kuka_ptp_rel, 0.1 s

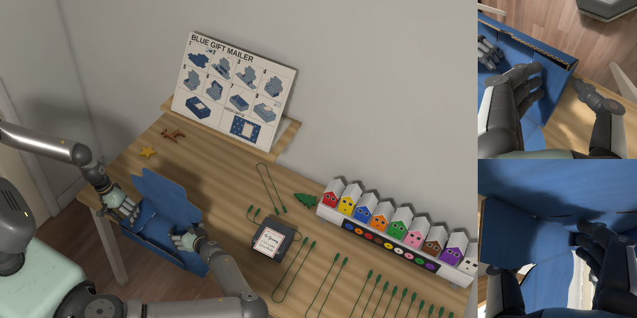R joints 79 53 -117 104 -2 7 -30, 562 -82 819, 35 77 -53, -93 34 -12, 55, tips 0 -37 145, 23 36 146, 0 36 146, -23 36 146. L joints 99 45 -116 115 -46 6 84, 475 106 847, 2 -41 -91, -27 88 -40, 45, tips 0 32 145, 23 -30 147, 0 -31 146, -23 -28 146. Torso joints 688. Base. Camera -123 -682 2243, 57 32 -75, 52 -85 3

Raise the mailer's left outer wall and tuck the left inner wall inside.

R: GRIP(53.0)
L: GRIP(44.6)
